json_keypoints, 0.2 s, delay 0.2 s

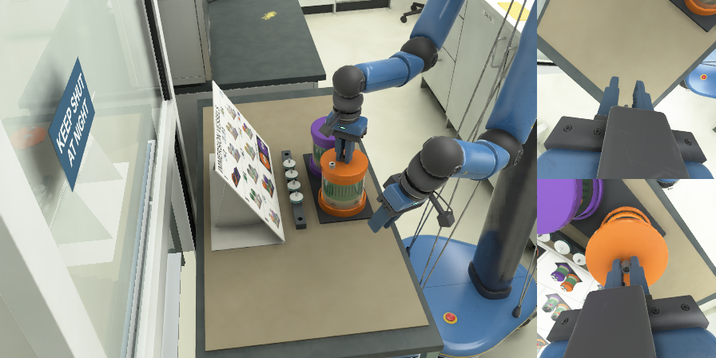R 501 138 172, 0 0 -100, -81 59 -1, 14. L 488 436 219, 38 -20 -90, -84 -48 -24, 25. Base. Camera 765 1216 1026, -4 -77 -64, -99 10 -5
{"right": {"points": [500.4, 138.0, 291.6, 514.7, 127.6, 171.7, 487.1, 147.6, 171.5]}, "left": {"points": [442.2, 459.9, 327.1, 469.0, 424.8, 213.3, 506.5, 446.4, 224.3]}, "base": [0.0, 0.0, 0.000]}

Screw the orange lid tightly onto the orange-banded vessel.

{"right": {"points": [500.5, 137.8, 290.0, 520.9, 122.6, 170.1, 480.9, 152.0, 169.9]}, "left": {"points": [442.7, 460.2, 327.0, 469.4, 425.0, 213.2, 507.0, 446.6, 224.1]}, "base": [0.0, -0.1, 0.000]}
